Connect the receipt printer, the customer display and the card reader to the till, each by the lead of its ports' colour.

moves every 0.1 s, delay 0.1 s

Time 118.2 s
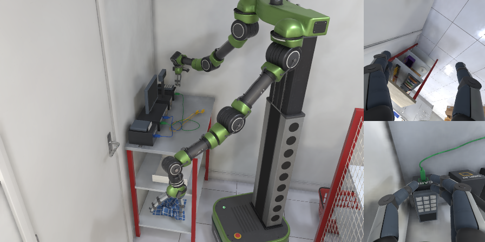C532 R495778843499600491480491402024t500479646i512520647m488520647e549706768 L483789524461588473588545518126t500575645i512426647m488426647e558698578

hold
R507498498501507499500t500502500i500498500m500498500
R513498497502514499500t500504499i500496499m500497499
R519499495503522498500t500501500i500499500m500499500
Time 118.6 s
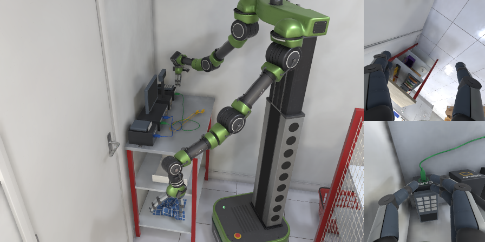C532 R496778843499600491474492404021t500480646i512519647m488518647e549706768 L483789524460588473588545518126t500575645i512426647m488426647e558699578

R521499495504527498500i500499500
R522498494505530498500t500499500
R523499494505530498500
R522499494504527499500
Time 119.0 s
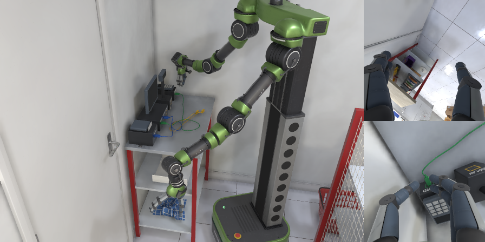C532 R503778841500600497444497417020t500481645i512518647m488518647e551709765 L483789524460588473588545518126t500575645i512426647m488426647e558699578

R520498495503522499500
R515499496502515499500
hold
hold
